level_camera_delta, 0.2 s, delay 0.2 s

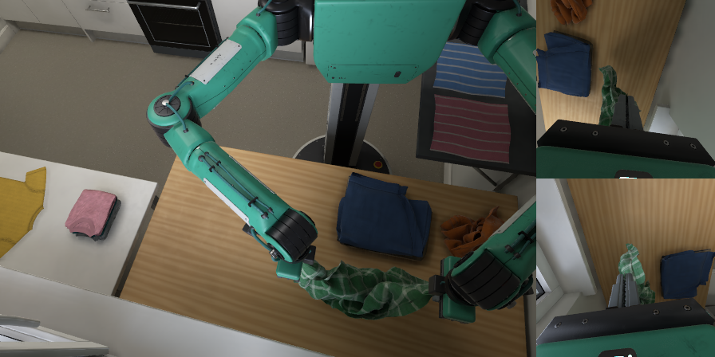R -15 797 168, 0 100 -1, 23 1 97, 2. L 290 793 89, 1 100 0, -23 0 -97, 2. Base. Camera 1984, -9 90 43, 100 9 0

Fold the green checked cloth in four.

R500458501500500500498 L499458500500500500498 B500500500
